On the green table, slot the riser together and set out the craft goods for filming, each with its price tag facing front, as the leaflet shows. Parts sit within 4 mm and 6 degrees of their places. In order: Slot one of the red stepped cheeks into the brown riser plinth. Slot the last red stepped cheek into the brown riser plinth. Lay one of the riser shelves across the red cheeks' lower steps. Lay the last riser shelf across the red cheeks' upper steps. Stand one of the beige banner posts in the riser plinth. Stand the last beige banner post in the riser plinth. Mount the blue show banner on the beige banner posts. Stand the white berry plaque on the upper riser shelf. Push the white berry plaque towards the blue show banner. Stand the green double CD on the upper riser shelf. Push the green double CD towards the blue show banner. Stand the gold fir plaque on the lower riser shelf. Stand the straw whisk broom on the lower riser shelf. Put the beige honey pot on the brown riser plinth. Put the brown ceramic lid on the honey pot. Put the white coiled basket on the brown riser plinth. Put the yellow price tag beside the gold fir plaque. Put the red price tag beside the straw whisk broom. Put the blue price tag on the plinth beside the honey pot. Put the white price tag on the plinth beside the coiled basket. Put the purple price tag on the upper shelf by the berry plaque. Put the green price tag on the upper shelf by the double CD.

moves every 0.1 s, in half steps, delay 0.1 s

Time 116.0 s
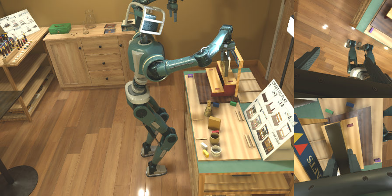C536 R614723650504600501400504504024e565684592 L536686768501600500522500402110e467657783

R505540510
R502524501
hold
hold
hold
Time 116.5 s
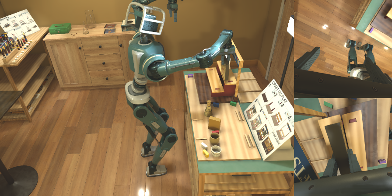C536 R616732654504600501400504504024e567688594 L536686768501600500522500402110e467657783

R498510499500502500500
R498520499
R498520499
R500516500500500500510
hold
hold
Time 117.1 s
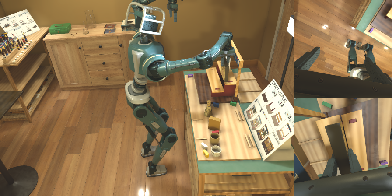C536 R616736653504600501400504505030e567689593 L536686768501600500522500402110e467657783

hold
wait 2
R500476500
R498452499
R497444500501496498500
R494452500500490497500
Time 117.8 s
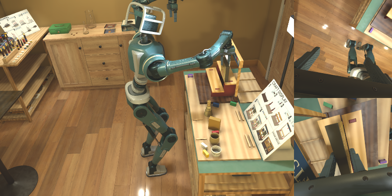C536 R616731653504600501400504505034e567687594 L536686768501600500522500402110e467657783

R487454502496476489500
R475456505494460482540
R465468501491448477540e479476466
R462488499488442474540
R461506496485440474533
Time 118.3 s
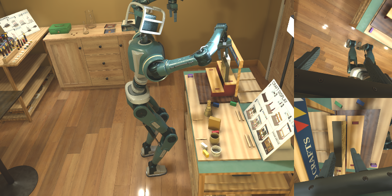C536 R611719654517599500404516477042e564682590 L536686768501600500522500402110e467657783

R464520496482440474500
R469532497480442475500
R471542497475444476500
R480552496473446477500
R487562497473448477500
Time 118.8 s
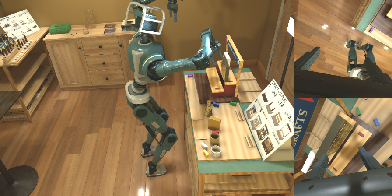C536 R601725653541591499437527427075e560683580 L536686768501600500522500402110e467657784

R496574499470450477500e502518491
R504580501467452477500
R520584504469456478500
R532584506472464481500
R536568504479474487500
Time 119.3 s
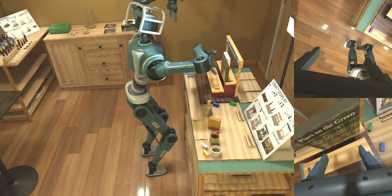C536 R602745653561579498482511402075e561689579 L536686768501600500522500402110e467657783

R531544503487484491500e511514515
R519522503
hold
R501500498500500500500
hold
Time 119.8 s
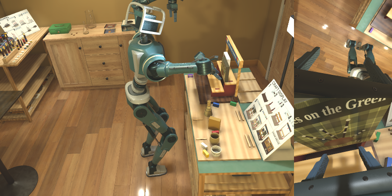C536 R608756654567574498496501400075e564694583 L536686768501600500522500402110e467657783

hold
R511498499
R523498498
R528498498
R528500498
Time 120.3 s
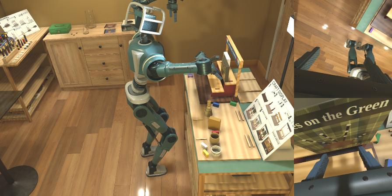C536 R611756653567574498496501400075e564694582 L536686768501600500522500402110e467657783

R527500499
R524500500
R527500499
R528500498
R528500498
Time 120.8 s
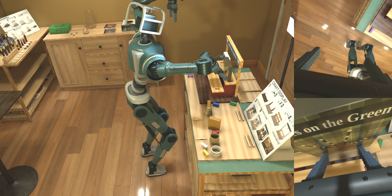C536 R618756653567574498496501400075e565695583 L536686768501600500522500402110e467657783

R527500499
R516500500
hold
R500500500
hold
R498498499
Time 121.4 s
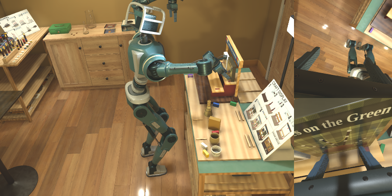C536 R623756653567574498496501400075e565695584 L536686768501600500522500402110e467657783

R484488497499498502500e494486495
R469474490497496503500e486476483
R453462465492490509500
R440460438488486514500
R432462413484480518500
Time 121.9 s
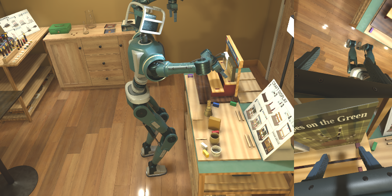C536 R615750648564577498501497400075e562691579 L536686769501600500522500402110e467657783

R432466397483476523511
R437470389484472525500
R444478387484470525500
R448488382482466527500
R452496380484466528500
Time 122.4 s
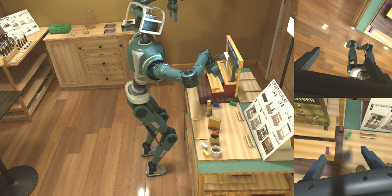C536 R599742619547588499527484405086e541694554 L536686768501600500522500402110e467657784

R458504377485464527500
R462510378488464526500
R465520378489464528500
R468530378489462528500
R469544382491462526500
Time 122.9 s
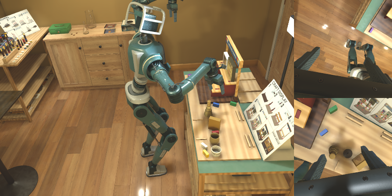C536 R589744586525597500561485422086e519708541 L536686768501600500522500402110e467657784

R471554386494464526500e458534493
R474564399496468523500e469532497
R478568415499472520500
R483562443498478514500
R489550467498486509500
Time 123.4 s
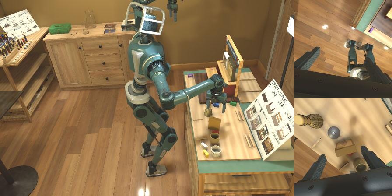C536 R582760559504600501583497444086e508717539 L536686768501600500522500402110e467657783

R496528486499492504500
hold
hold
hold
hold
R500528500
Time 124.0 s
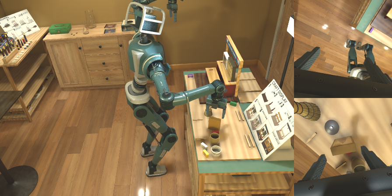C536 R581765557501600501586500449086e507717539 L536686768501600500522500402110e467657783

R500554500497502500500
R498560499
R500548500
R500536500
R500526500
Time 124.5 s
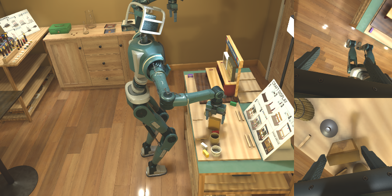C536 R581777556501600499586499448086e507717539 L536686768501600500522500402110e467657783

R498514499
hold
R500500500
R502500501501500498478
hold
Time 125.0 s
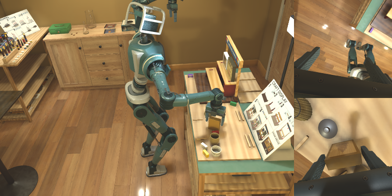C536 R581780556501600499586499448086e507717539 L536686768501600500522500402110e467657783

R500500500500500500500
hold
hold
hold
R500500500500500500492
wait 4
R502478501500496500500
R503454508500492500500
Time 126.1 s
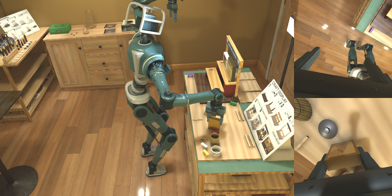C536 R581780556501600500585499448069e507717539 L536686768501600500522500402110e467657783

R508428525500482500500
R512412547499470502500
R514408567499462502500
R514410583500456500500
R513418593500452500500
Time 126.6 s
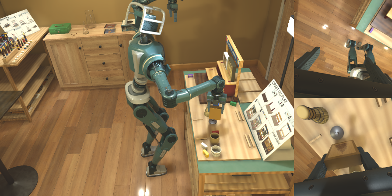C536 R583761566501600499594499467069e512713540 L536686768501600500522500402110e467657783

R512426600502450501500
R511438604502448501500
R510448608500448500500e565444532
R510458611500448500500
R512464613500448500500
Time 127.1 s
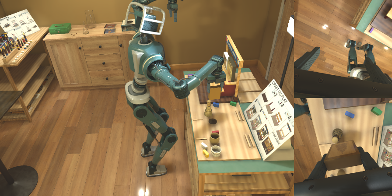C536 R586743594501600500599499514069e529702546 L536686768501600500522500402110e467657783

R512474615502448501500
R515480618502448501500
R518486621503448500500e571458574
R518494621501448498500e567462581
R518502621500450500500e565472590
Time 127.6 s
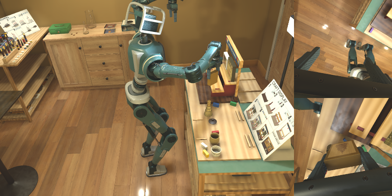C536 R589736626500600500580500560069e548689562 L536686768501600500522500402110e467657783

R522508622500452500500e564484597
R527514623503452500500e559492603
R529520623503454500500
R532526622501456498500
R536532621501458498500
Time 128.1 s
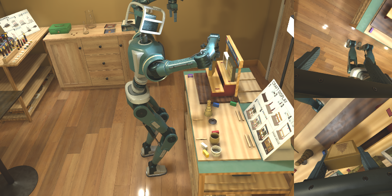C536 R595739659499600500546500589069e565684589 L536686768501600500522500402110e467657783

R540538616501462498500
R544544609501464498500
R540544589501470498500
R533540565501478498500
R523536538500486497500
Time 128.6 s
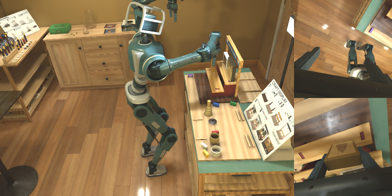C536 R604749689499600500512500599069e572693621 L536686768501600500522500402110e467657783

R514532517500492497500
R507520504
R503506500500500500500
hold
hold
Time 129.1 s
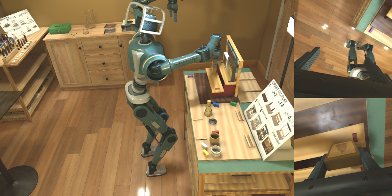C536 R607756695500600501504499600069e572697628 L536686768501600500522500402110e467657783

R501510498
R501520498
R501522498
R500516500500498500510
hold
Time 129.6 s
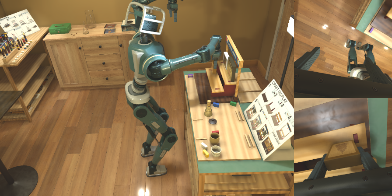C536 R607759695500600500504500600069e572699628 L536686768501600500522500402110e467657783

R500502500
hold
hold
hold
R500476500
R500450500
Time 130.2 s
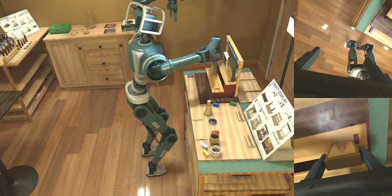C536 R607760695500600500504500600079e572699628 L536686768501600500522500402110e467657783

R500436500e493466502
R498436496e493466499
R496438480500502500500e494464482
R488438461e495462459
R480440438500504500500
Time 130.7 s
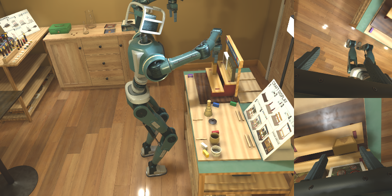C536 R607743692500600500504500600079e571691626 L536686768501600500522500402110e467657783

R474442420500508500460
R470456406499510502460
R471470399499510502460
R469486395499510502468
R469496395500510500500
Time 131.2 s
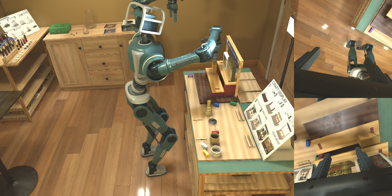C536 R600731669500600500512500599056e568683603 L536686768501600500522500402110e467657783

R468504393502510501500e462504397
R469510395500510503500
R469516395499510502500
R471520396500508500500
R469522397500508500500
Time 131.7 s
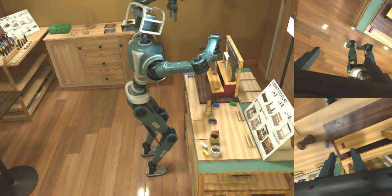C536 R592733640501600501521499598038e558686575 L536686768501600500522500402110e467657783

R471526399499508502500
R471528399499506502500e435532428
R471532399499506502500
R471538402
R473546406500504500500
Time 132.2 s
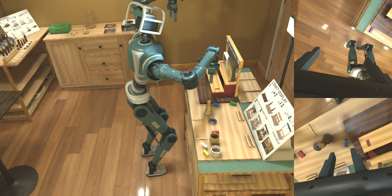C536 R584741612500600501527499596038e540696554 L536686768501600500522500402110e467657784

R476554417500504500500
R479560432498504499500
R487558457
R494550479499502502500
R498530493
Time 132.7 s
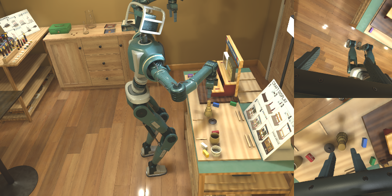C536 R579755594501600501530499595038e523707543 L536686768501600500522500402110e467657784

hold
hold
hold
R502524501
R502548501
R500554500
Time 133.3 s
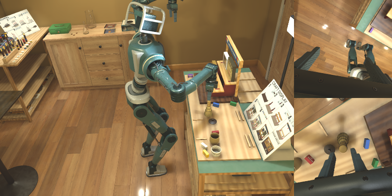C536 R579760594500600500530500595038e523708543 L536686768501600500522500402110e467657784

R500544500
R500534500
R500524500
R501514498
hold
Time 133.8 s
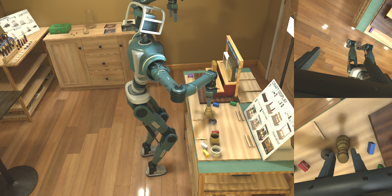C536 R579771594500600500530500595038e523710543 L536686768501600500522500402110e467657784

hold
R499498502500500500480
hold
R500500500
hold
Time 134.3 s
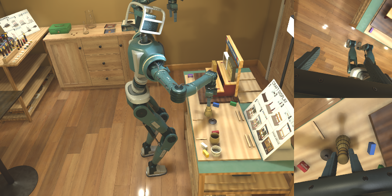C536 R579771594500600500530500595024e523710543 L536686768501600500522500402110e467657784

hold
R500500500500500500493
R500500500498500499504
hold
R500500500500500500500
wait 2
R500476503
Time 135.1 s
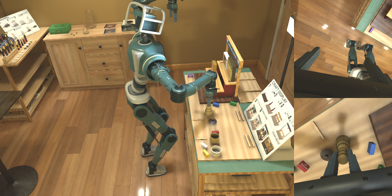C536 R579771594501600500530500595022e523710543 L536686768501600500522500402110e467657784

R501450508
R502428525
R502418547
R505420565e549462523
R509428576e558454531
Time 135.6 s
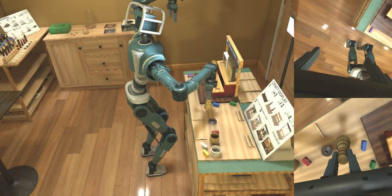C536 R579757599501600500530500595022e527707544 L536686768501600500522500402110e467657784

R517440585e569448546
R524454592
R534468595
R540478598
R544488596
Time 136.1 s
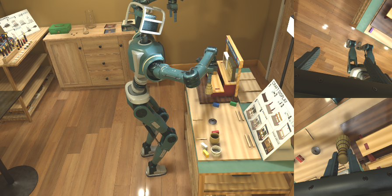C536 R584743623500600500530500595022e545694558 L536686768501600500522500402110e467657783

R550494595
R553502592
R555508586e551488585
R550514574e540494576
R542518559e529502562
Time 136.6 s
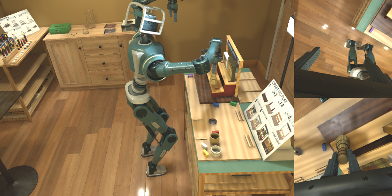C536 R597742648500600500530500595022e562689581 L536686768501600500522500402110e467657783

R528522535e519508540
R515522516
R506516505
hold
hold
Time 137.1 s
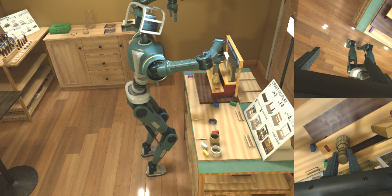C536 R604747657500600501530499595022e567690591 L536686768501600500522500402110e467657783

hold
R500510500
R500520500
R500522500
R501516498502500501510
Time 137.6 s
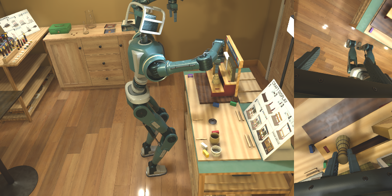C536 R604750658500600501530499595022e567691591 L536686768501600500522500402110e467657783

hold
R500502500
hold
hold
hold
R500474500
